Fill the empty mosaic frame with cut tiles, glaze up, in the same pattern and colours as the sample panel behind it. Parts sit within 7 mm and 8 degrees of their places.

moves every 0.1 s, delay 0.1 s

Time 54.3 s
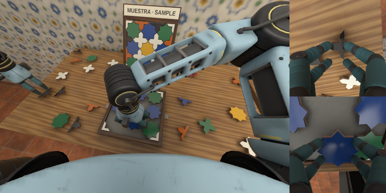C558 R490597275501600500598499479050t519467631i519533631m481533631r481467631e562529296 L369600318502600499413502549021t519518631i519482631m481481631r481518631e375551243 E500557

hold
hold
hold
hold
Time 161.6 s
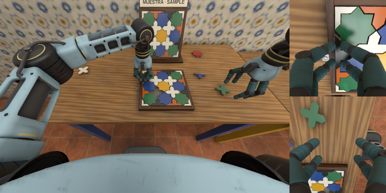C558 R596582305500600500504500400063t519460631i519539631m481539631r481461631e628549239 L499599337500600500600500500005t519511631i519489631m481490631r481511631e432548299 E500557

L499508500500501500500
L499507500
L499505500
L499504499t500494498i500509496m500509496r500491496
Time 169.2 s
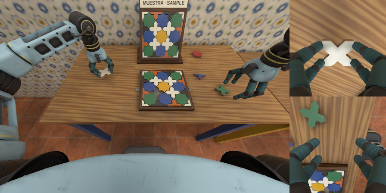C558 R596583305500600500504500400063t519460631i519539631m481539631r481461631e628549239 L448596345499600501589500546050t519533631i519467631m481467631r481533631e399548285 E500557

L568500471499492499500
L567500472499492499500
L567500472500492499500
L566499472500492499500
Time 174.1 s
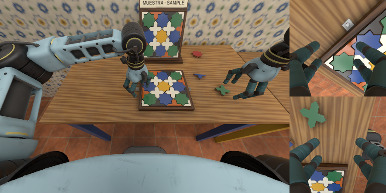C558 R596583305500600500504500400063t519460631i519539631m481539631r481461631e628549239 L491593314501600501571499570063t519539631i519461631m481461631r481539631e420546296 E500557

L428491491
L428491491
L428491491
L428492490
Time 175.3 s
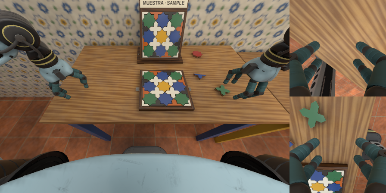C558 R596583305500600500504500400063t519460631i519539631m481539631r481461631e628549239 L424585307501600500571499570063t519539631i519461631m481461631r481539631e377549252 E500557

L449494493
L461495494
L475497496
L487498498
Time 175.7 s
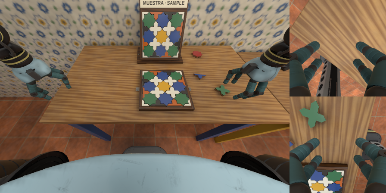C558 R596583305500600500504500400063t519460631i519539631m481539631r481461631e629549239 L408583305501600500571499570063t519539631i519461631m481461631r481539631e374550241 E500557

hold
hold
hold
hold
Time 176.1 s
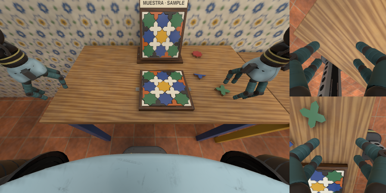C558 R596583305500600500504500400063t519460631i519539631m481539631r481461631e628549239 L406583305500600500571500570063t519539631i519461631m481461631r481539631e374550240 E500557

hold
hold
L501500499
hold
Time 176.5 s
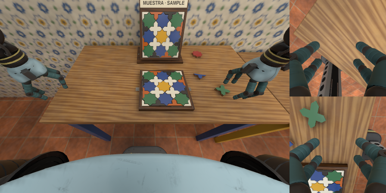C558 R596583305500600500504500400063t519460631i519539631m481539631r481461631e629549239 L406583305500600500571500570063t519539631i519461631m481461631r481539631e374550240 E500557

hold
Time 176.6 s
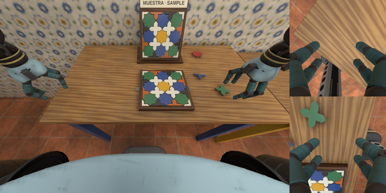C558 R596583305500600500504500400063t519460631i519539631m481539631r481461631e629549239 L406583305500600500571500570063t519539631i519461631m481461631r481539631e374550240 E500557

L501500499
hold
hold
hold
L500499499
done
